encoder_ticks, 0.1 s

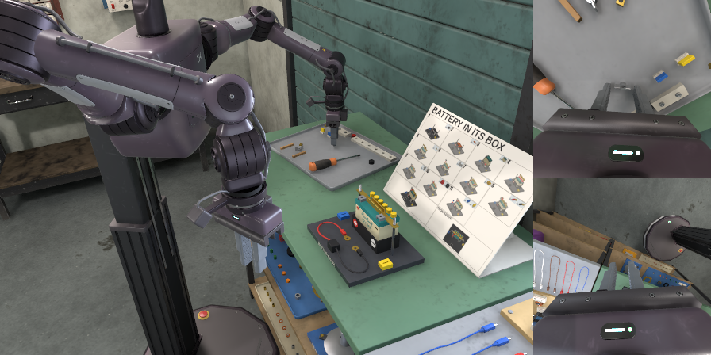R joints 5 131 -14 121 -61 31 62, 355 -429 294, 0 0 -100, -87 50 1, 21. L joints 86 72 -119 75 -58 7 92, 427 531 33, 0 0 -100, 6 100 0, 41. Torso joints 840. Base. Camera 531 -984 814, -21 83 -52, 98 19 -8
2103,3541,1892,3420,1356,2405,2752,21,3028,2867,698,2898,1383,2128,3092,41,840,0,0,2048

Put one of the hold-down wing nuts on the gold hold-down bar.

2106,3541,1891,3421,1356,2405,2752,21,3017,2864,698,2893,1395,2129,3094,41,840,0,0,2048
